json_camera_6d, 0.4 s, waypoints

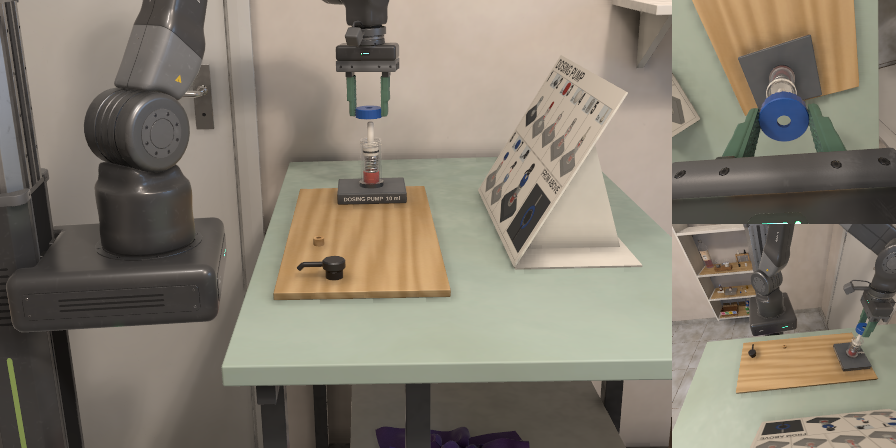R 62 -215 1597, 3 95 31, -98 -4 22, 49. Camera 475, -3 -95 -31
{"arm": {"position": [0.062, -0.215, 1.597], "rotation": [-0.219, 0.311, -0.925, -0.975, -0.037, 0.218], "gripper": 0.049}}

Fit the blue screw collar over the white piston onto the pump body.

{"arm": {"position": [0.063, -0.213, 1.595], "rotation": [-0.220, 0.310, -0.925, -0.975, -0.037, 0.219], "gripper": 0.044}}
